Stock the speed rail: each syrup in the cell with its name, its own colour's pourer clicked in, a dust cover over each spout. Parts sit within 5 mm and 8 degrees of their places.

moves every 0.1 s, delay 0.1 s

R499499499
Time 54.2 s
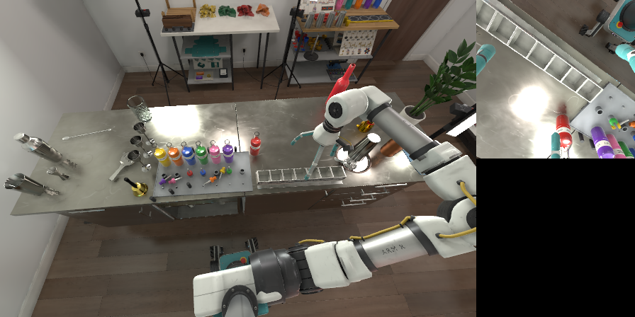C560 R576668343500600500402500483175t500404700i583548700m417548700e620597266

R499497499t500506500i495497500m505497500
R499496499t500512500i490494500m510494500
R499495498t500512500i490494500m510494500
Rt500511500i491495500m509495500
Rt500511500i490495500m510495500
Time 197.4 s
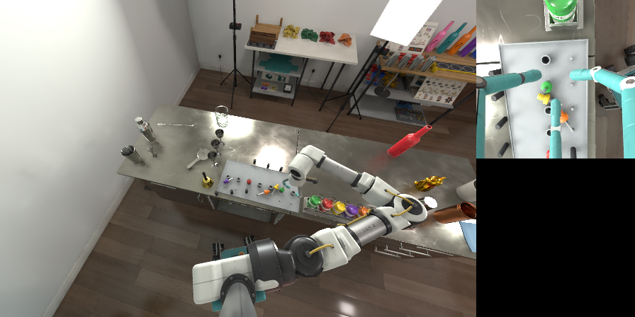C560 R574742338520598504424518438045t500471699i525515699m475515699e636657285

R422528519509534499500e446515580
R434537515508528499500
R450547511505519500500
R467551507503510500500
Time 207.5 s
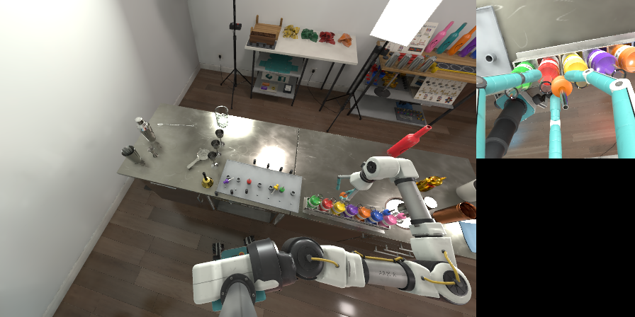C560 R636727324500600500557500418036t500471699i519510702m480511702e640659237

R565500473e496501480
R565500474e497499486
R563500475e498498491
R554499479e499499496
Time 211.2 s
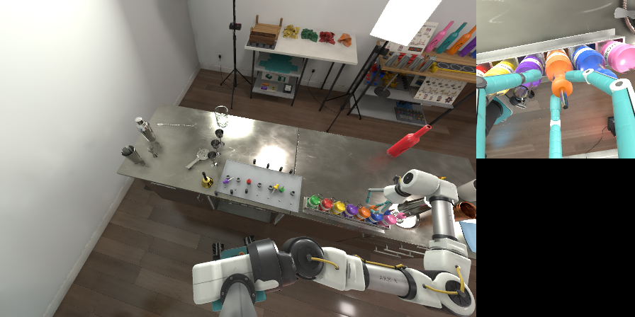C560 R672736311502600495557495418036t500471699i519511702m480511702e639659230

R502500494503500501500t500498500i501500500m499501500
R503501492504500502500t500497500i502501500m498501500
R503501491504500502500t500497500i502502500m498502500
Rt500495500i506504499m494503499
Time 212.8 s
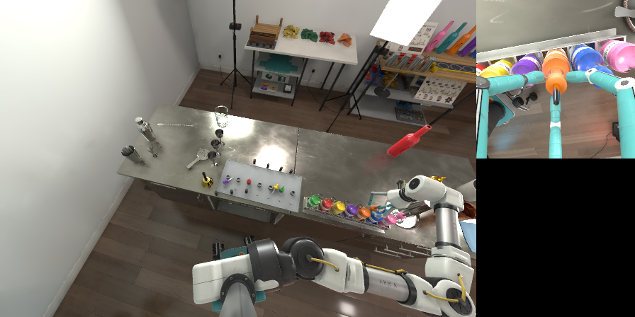C560 R674737309499600500557500418032t500476699i519511699m481511700e638660226

Rt500504500i496498500m504497500
Rt500504500i500500501m501500500
Rt500504500i501500500
Rt500503499i495497498m506497498
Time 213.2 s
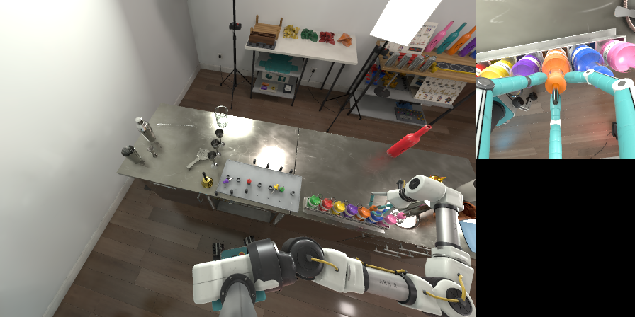C560 R674737309499600500557500418027t500480699i518511700m483510700e638660226

Rt500509497i484491494m516490494
Rt500516494i474485490m525484489
Rt500519493i473485489m527484488
R499502500
R499508500500500499500m527486489
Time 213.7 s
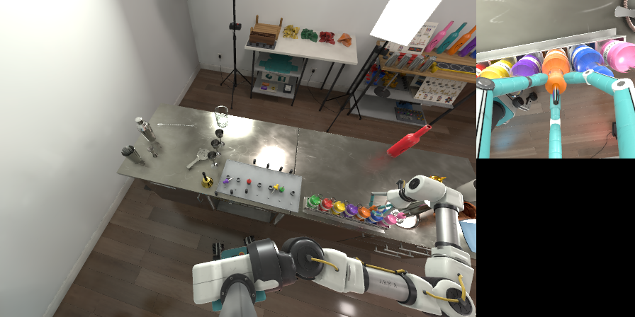C560 R674737309499600500557500418023t500482698i516509699m485508699e638660226

R499512499
R499513499
R500511499
R500506499
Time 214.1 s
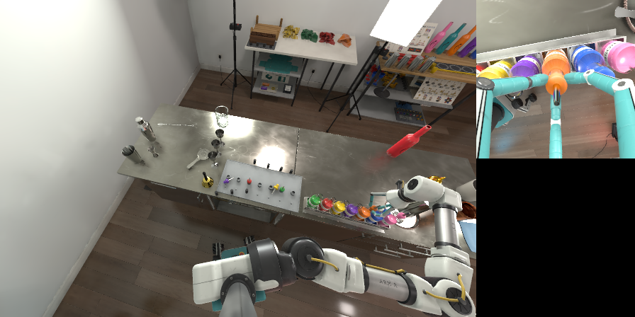C560 R675738309500600500557500418023t500483698i516510699m486509699e639660227

R501500500
R500493500
R500489500e500501501
hold
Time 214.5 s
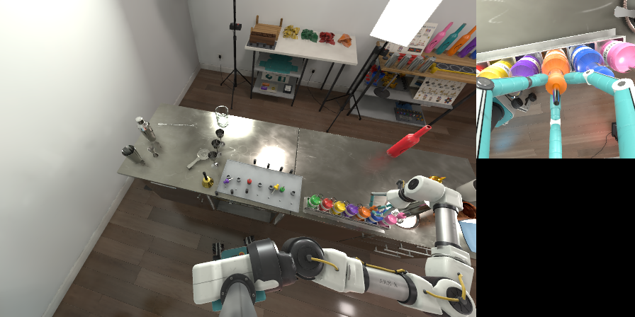C560 R675738309500600500557500418023t500482698i516510699m485508699e639660227

hold
hold
hold
R497495500
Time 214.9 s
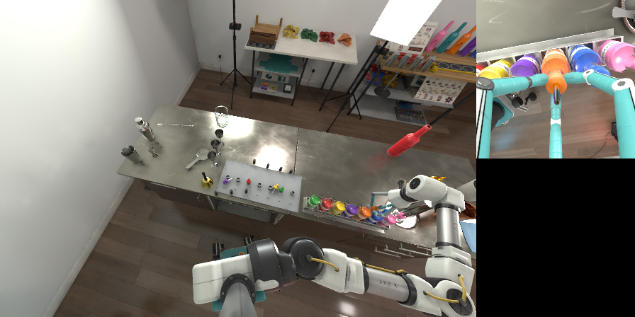C560 R674736308500600500557500418023t500482698i517510699m486509699e637660226

R498494500
hold
R498495500
Rm526484488
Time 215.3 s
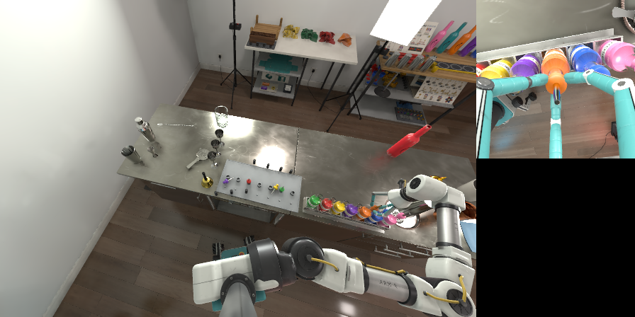C560 R674736308500600500557500418023t500482698i517510699m486509699e637660226

R498497500
R498501500
R498505500
R498505499
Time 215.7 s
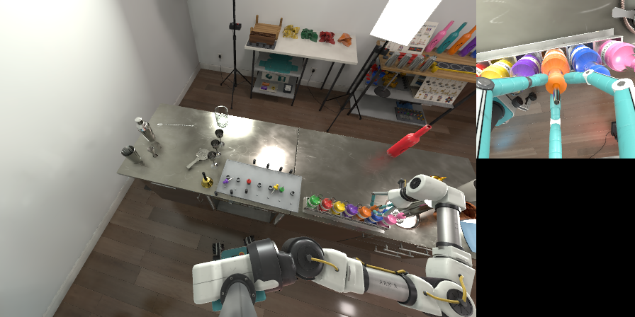C560 R673736309500600500557500418023t500482698i516510699m485508699e637660226

hold
R498498499
hold
hold
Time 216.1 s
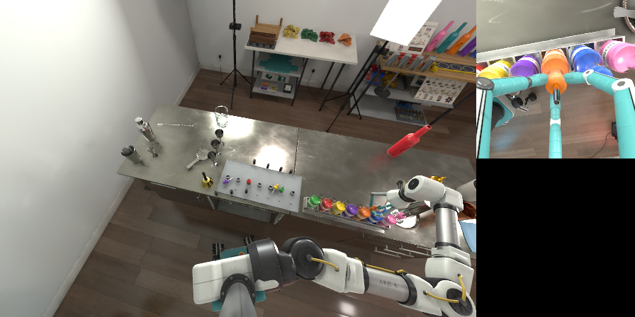C560 R674737309500600500557500418023t500482698i516510699m485508699e637660226

R498498500t500514496i480489493m520489492
R498497500t500505499i493496498m507496498
R498496500t500499500i501500500m499500500
R499494500t500499500i501501500m499501500
R499489500t500499500i501501500m499501500
R498481500t500498500i502501500m499501500
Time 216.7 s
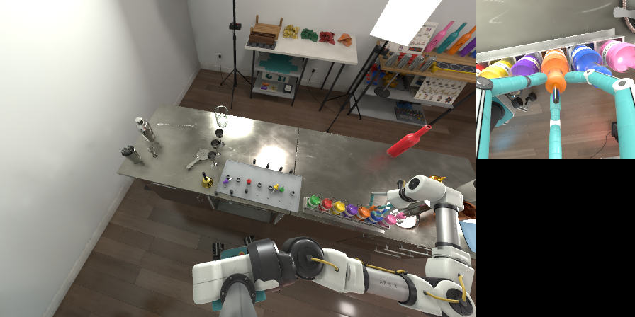C560 R674737309500600500557500418027t500480699i518510699m483509700e637660226

R497467500t500494500i505503500m494503500e501496503
R494455501t500491501i507504500m492505500e501494503
R487450503t500494501e502495506
R477454505500501500500
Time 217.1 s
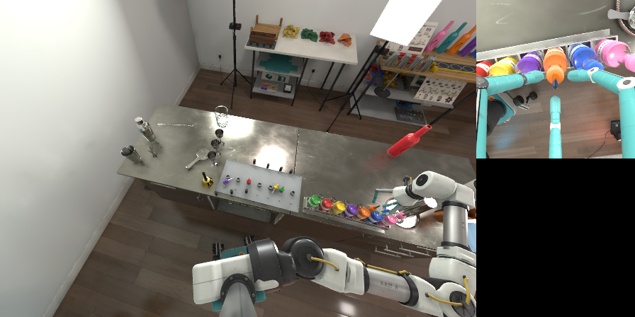C560 R673726309500600500557500418042t500472699i524514700m477513700e637658226

R464467509500502500500t500499500
R453481512501503500500
R444496514501503501500
R438507516501504501500
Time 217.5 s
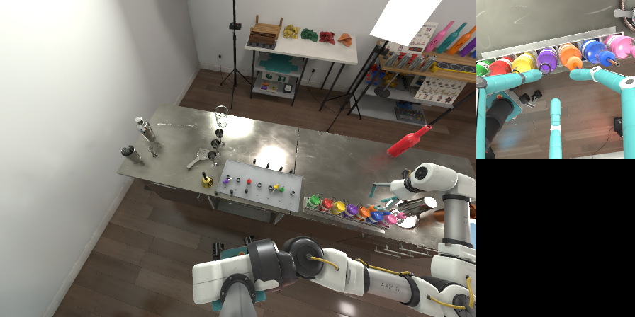C560 R661715312501600501555500417045t500471699i525515700m475514700e638656226

R435514516501504502500
R434517517501504502500
R434518517501504502500
R434519517501504501500
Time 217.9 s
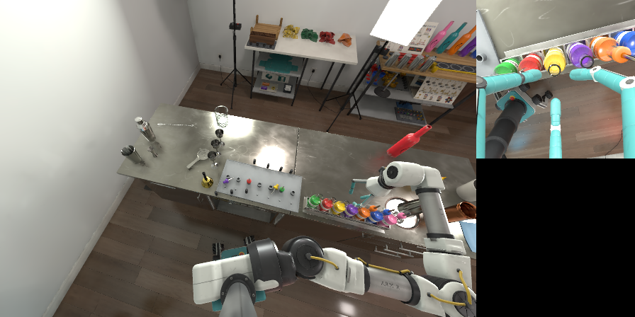C560 R640720318500600502552502414045t500471699i525515700m475514700e638656227

R434519517502504501500
R434519516502504502500
R435518516502504502500
R435518516501504502500
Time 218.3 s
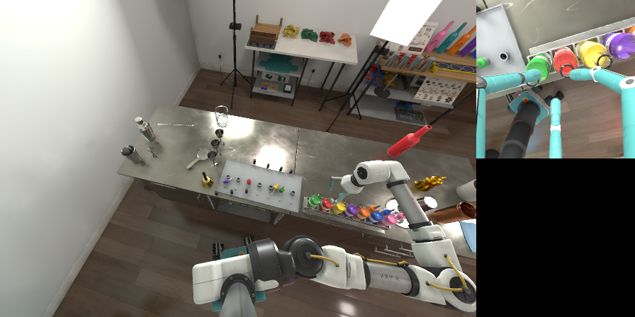C560 R619727323499600504547504412045t500471699i525515700m475514700e640655233

R435518516501504501500
R434518517501504502500
R434519516502504502500
R434518516502504502500
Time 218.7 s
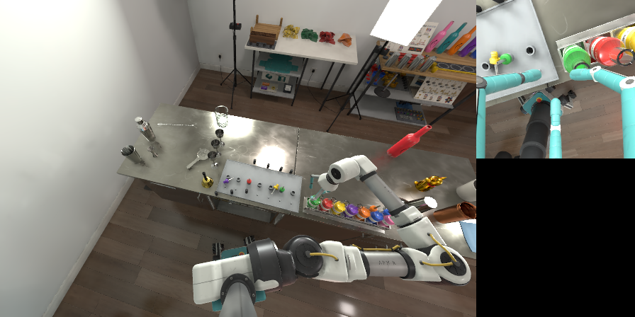C560 R597733329498600505543505410045t500471699i525515700m475514700e642654246

R434518516502504501500
R434518516501504501500
R434518516501504501500
R435519515501504502500
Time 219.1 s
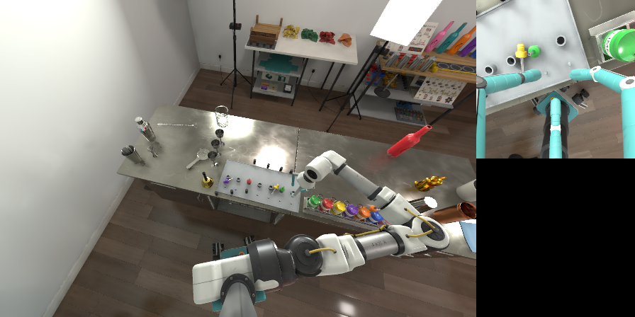C560 R576740335498600507539507408045t500471699i525515700m475514700e641656266

R435518515502504502500e480503565
R435518515502504502500e473500566
R435517516502504501500
R435518515502504501500
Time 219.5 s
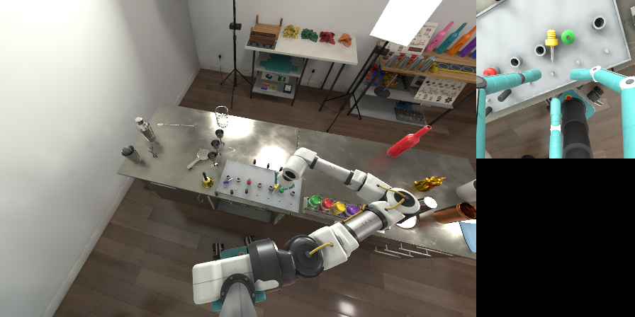C560 R554747341496600508534509406045t500471699i525515700m475514700e634658290

R435518515502504501500
R435518514502504502500
R435518515502504502500e452509553
R435518515501504502500e449511549
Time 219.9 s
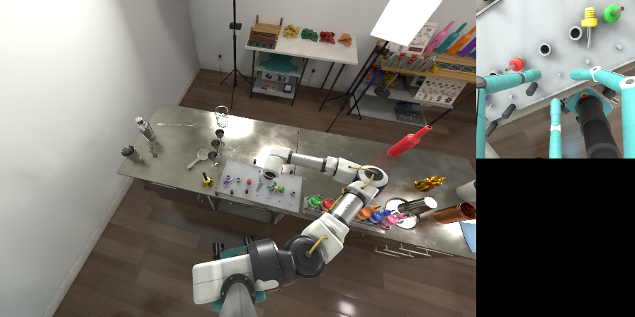C560 R533753346496599510529511405045t500471699i525515700m475514700e620660312

R435519515501504501500e446512546
R435519515502504501500
R435518515502504502500
R435518515502504502500
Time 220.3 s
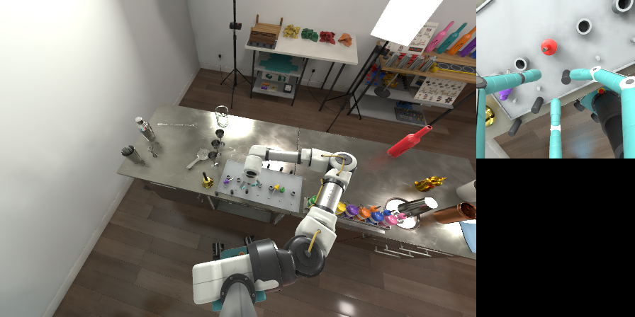C560 R511760352495599511525512404045t500471699i525515700m475514700e601664329

R436518514502504502500
R438517514502504502500
R446514512e453512516
R458511509501503501500
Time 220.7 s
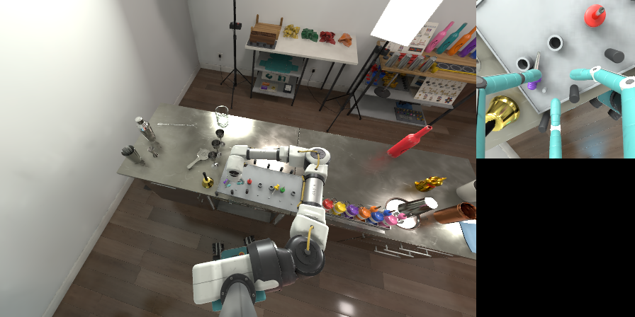C560 R490766357494599513520514403045t500471699i525515700m475514700e582670339

R475506505501502501500
hold
hold
R499499499
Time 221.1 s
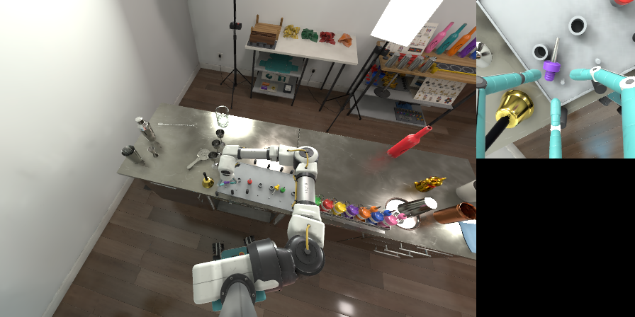C560 R483769359494599513518514403045t500471699i525515700m475514700e572672342

hold
hold
R497501501498501499500
R496502503495503497500
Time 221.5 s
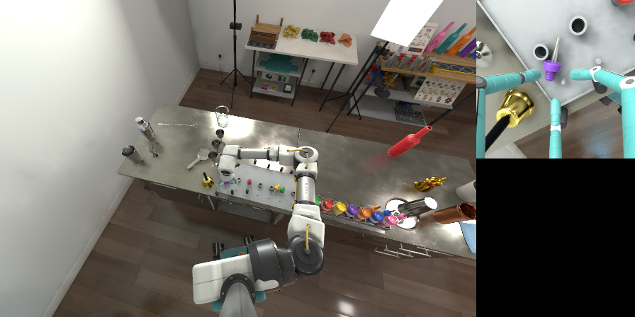C560 R482769360493599514518515403045t500471699i525515700m475514700e572672342

R494505506491504496500
R492507507489505495500
R493513506491505496500
R494517504494503497500
